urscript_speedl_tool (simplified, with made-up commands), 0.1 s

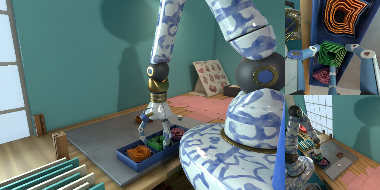R 50 312 607, 0 100 0, -43 0 90, 73, tips 0 -44 146, 39 22 147, -38 22 147. Base. Camera 354, -1 23 97, 100 3 0

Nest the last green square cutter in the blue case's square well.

speedl(in_tool([0.000, 0.000, 0.000, 0.00, 0.00, 0.00]), a=5)
rq_move(120)
set_thumb([0.000, -0.013, -0.001])
set_index([0.006, 0.013, 0.002])
set_middle([-0.005, 0.012, 0.001])
set_base([0.000, 0.000, 0.00])
